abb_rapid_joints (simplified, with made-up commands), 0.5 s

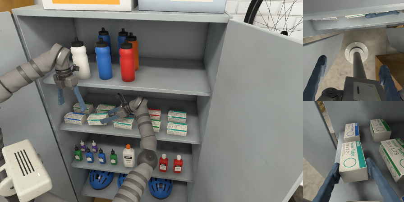R joints 96 9 -68 47 -76 99 -92, 610 109 54, -25 84 -48, 96 28 0, 59. L joints 166 10 -143 65 -70 139 156, 425 143 248, 0 0 -100, 0 -100 0, 124. Camera -138 -512 772, 78 33 -54, 39 -92 1
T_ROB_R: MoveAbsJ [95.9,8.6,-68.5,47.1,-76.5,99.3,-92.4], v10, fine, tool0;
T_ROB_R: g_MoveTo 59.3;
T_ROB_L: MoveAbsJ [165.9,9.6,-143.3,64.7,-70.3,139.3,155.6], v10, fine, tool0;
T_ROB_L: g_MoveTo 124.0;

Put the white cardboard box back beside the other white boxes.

T_ROB_R: MoveAbsJ [93.8,9.8,-68.4,49.5,-76.5,97.6,-92.2], v40, fine, tool0;
T_ROB_R: g_MoveTo 56.0;
